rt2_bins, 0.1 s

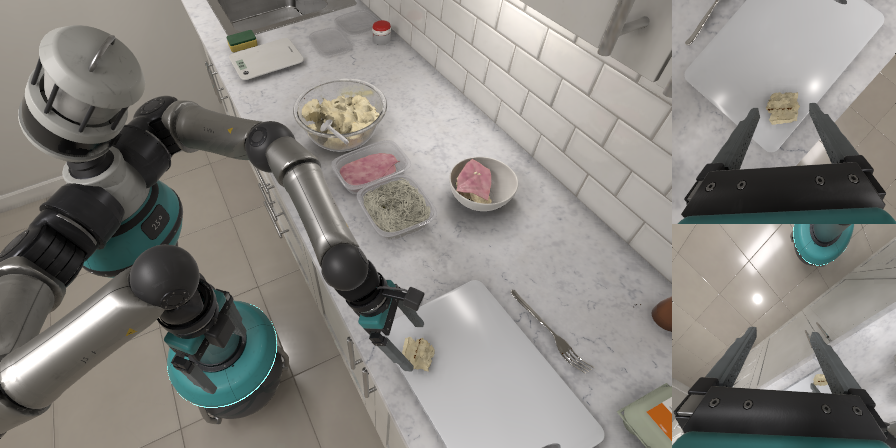R 372 -208 193, 0 0 -100, 0 100 0, 80. L 619 -42 62, 49 1 -87, 3 -100 0, 74. Camera 658 -362 812, -27 55 -79, 93 35 -8

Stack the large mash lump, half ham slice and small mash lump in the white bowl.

0 128 128 128 128 128 128 0 131 128 121 128 128 128 20
